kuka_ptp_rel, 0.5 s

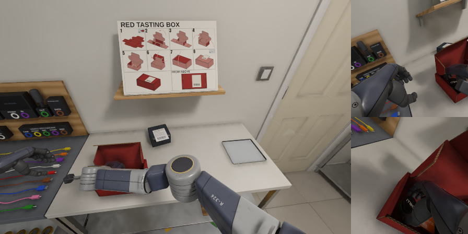R joints -35 72 -89 35 39 -68 85, 519 238 853, 2 0 -100, 100 -2 2, 56, tips 15 11 125, 22 82 126, 4 82 125, -13 83 122, -27 85 110. L joints 74 49 -38 84 72 -84 -17, 497 433 1017, 17 -36 -92, -98 6 -20, 35, tips 16 -22 124, 21 -72 125, 4 -73 125, -13 -74 122, -27 -76 109. Torso joints 599. Base. Head -7 36. Camera 121 -7 1477, 81 -10 -58, -12 -99 0

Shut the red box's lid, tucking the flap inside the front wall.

R: PTP_REL {A1 9.83, A2 6.29, A3 -2.03, A4 22.45, A5 2.77, A6 -12.57, A7 4.73}
R: GRIP(56.8)
R: SET_index({index_x -1.0, index_y -0.2, index_z 0.0})
L: PTP_REL {A1 -4.35, A2 4.15, A3 -1.17, A4 3.50, A5 -3.16, A6 0.10, A7 7.96}
L: GRIP(38.5)
SET_torso({t1 -1.0})
